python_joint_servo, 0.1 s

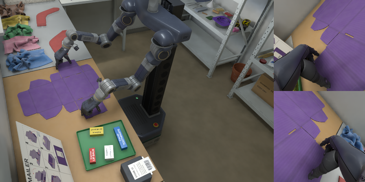R joints 37 38 -41 86 28 -80 -3, 570 -242 15, -5 -1 -100, 98 20 -5, 66, tips 15 -11 123, 15 98 126, 6 43 74, -10 40 66, -21 39 59. L joints -11 31 30 93 1 -89 -28, 546 242 16, -5 1 -100, -98 18 5, 64, tips 15 10 124, 15 -94 127, 6 -43 74, -10 -40 66, -21 -39 60. Torso joints 532. Base. Camera 784 1055 1087, -39 -57 -72, -87 48 10
right.servo_j([0.653, 0.667, -0.718, 1.509, 0.488, -1.401, -0.046])
right.gripper.move(0.066)
right.move_thumb(0.015, -0.011, 0.123)
right.move_index(0.015, 0.098, 0.126)
right.move_middle(0.006, 0.043, 0.074)
right.move_ring(-0.010, 0.040, 0.066)
right.move_little(-0.021, 0.039, 0.059)
left.servo_j([-0.200, 0.541, 0.516, 1.615, 0.018, -1.559, -0.495])
left.gripper.move(0.064)
left.move_thumb(0.015, 0.010, 0.124)
left.move_index(0.015, -0.094, 0.127)
left.move_middle(0.006, -0.043, 0.074)
left.move_ring(-0.010, -0.040, 0.066)
left.move_little(-0.021, -0.039, 0.060)
torso.move(0.532)
base.move(0.000, 0.000, 0.000)

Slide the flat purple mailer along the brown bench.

right.servo_j([0.673, 0.625, -0.728, 1.572, 0.456, -1.449, -0.019])
right.gripper.move(0.063)
right.move_index(0.016, 0.091, 0.127)
left.servo_j([-0.198, 0.545, 0.513, 1.599, 0.003, -1.560, -0.491])
left.gripper.move(0.066)
left.move_index(0.014, -0.098, 0.125)
left.move_ring(-0.010, -0.041, 0.066)
left.move_little(-0.022, -0.039, 0.060)
